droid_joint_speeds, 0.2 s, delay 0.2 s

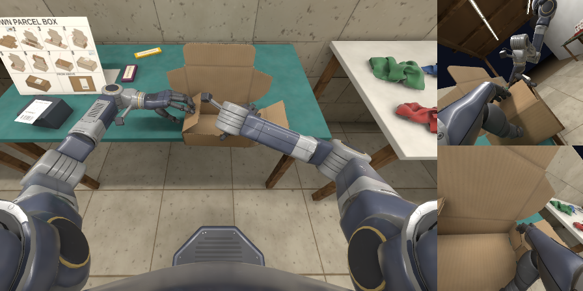R joints 20 55 -81 98 13 -102 104, 517 -61 846, 17 14 -98, 78 -62 5, 96, tips 15 -36 106, 21 130 107, 5 131 108, -13 130 104, -31 125 83. L joints 39 59 -69 45 134 -89 -99, 537 132 874, -3 -69 -72, 4 72 -69, 74, tips 15 -8 127, 21 -96 127, 4 -97 125, -13 -97 121, -28 -98 106. Torso joints 521. Base. Head 0 58. Camera 101 1 1368, 53 0 -85, 0 -100 0

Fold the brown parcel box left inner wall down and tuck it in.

[0.00, 0.00, 0.00, 0.00, 0.00, 0.01, 0.00, 0.00, 0.005, -0.004, -0.002, 0.000, 0.000, 0.000, -0.006, -0.003, 0.004, 0.000, 0.000, 0.000, 0.000, 0.000, 0.000, -0.02, 0.08, -0.12, 0.21, -0.24, 0.24, 0.18, 0.32, -0.007, 0.102, -0.005, 0.002, -0.019, -0.015, 0.000, 0.027, -0.001, 0.000, 0.046, 0.000, 0.002, 0.027, 0.010, 0.000, 0.000, 0.000, 0.00, 0.00, 0.00]
